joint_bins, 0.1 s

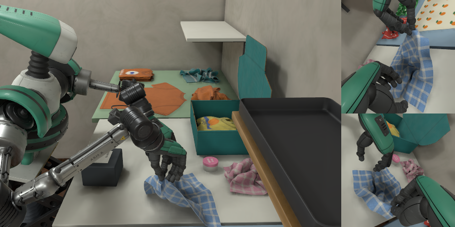R joints 53 73 -18 111 96 -79 -17, 501 -296 933, -1 1 -100, 69 73 0, 0, tips 16 37 123, 22 47 125, 3 47 125, -12 47 121, -28 49 110. L joints 89 8 -70 102 49 -85 47, 479 -151 889, 0 0 -100, -79 61 0, 37, tips 14 -20 124, 21 -73 126, 4 -72 125, -13 -73 121, -27 -74 109. Torso joints 146. Base. Camera 502 -1009 1418, 2 92 -40, 100 -2 0

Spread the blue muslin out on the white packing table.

128 128 128 128 128 128 128 0 128 128 128 128 128 128 128 128 128 128 128 128 128 128 128 125 129 126 128 127 132 124 100 128 128 128 128 128 128 128 128 128 128 128 128 128 128 128 128 128 128 128
